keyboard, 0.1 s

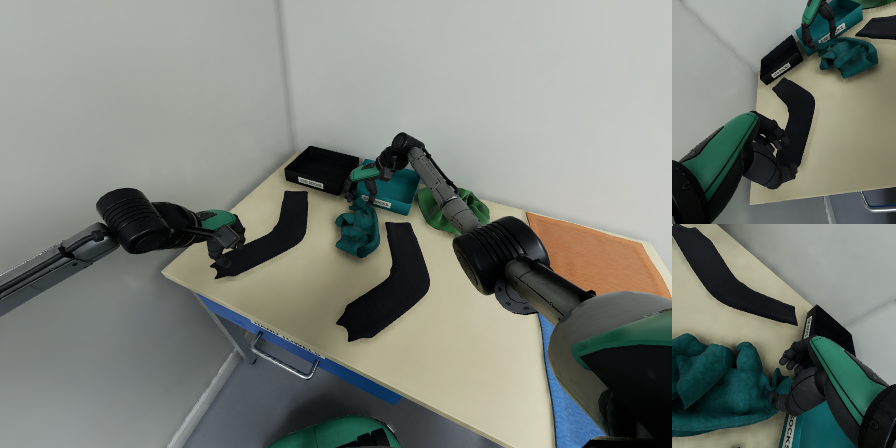R 83 475 577, 1 100 -1, -89 1 45, 45, tips 15 17 124, 21 77 125, 4 77 125, -12 77 122, -27 79 109. L -206 405 313, -1 100 2, -18 1 -98, 30, tips 15 -24 124, 21 -70 125, 4 -69 125, -12 -70 121, -28 -72 109. Base. Head -15 40. Camera 1331, 2 71 71, 100 -2 0

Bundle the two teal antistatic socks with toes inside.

R> d1 r9 s2 e3 x1 L> x1
